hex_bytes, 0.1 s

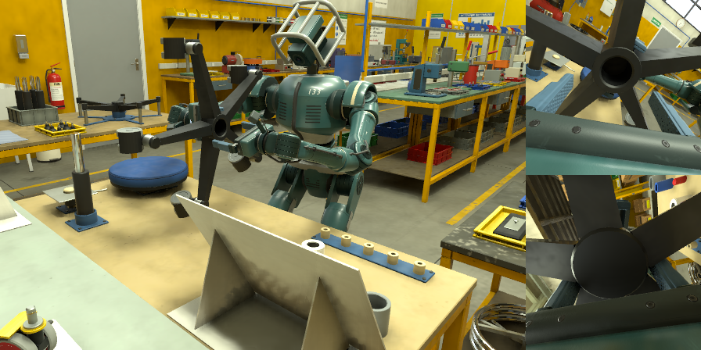R -128 234 1223, 72 2 -69, 0 100 2, 90. L -88 249 1172, -73 0 68, 65 -31 70, 110. Base. Camera 556, 0 30 95, 100 -1 0

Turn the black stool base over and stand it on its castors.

8008008008008008004377F780B8BE8458357F6000800800800
